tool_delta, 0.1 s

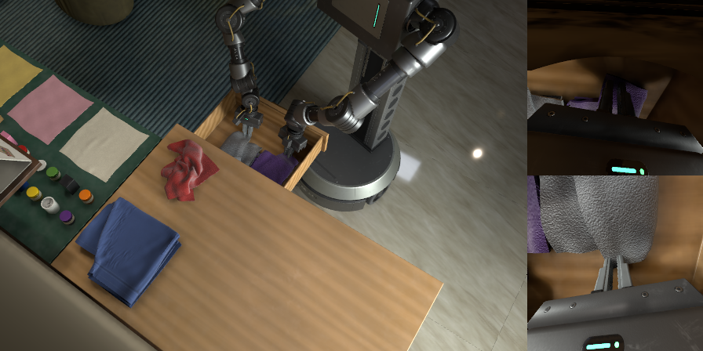R -116 1807 1120, -10 97 -24, -92 0 39, 10. L 52 1807 1024, -18 97 -18, 71 0 -71, 9. Base. Camera 2482, -2 89 46, 100 3 0

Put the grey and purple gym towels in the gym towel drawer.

R497488501501500500500 L502490502500500500501 B500500500
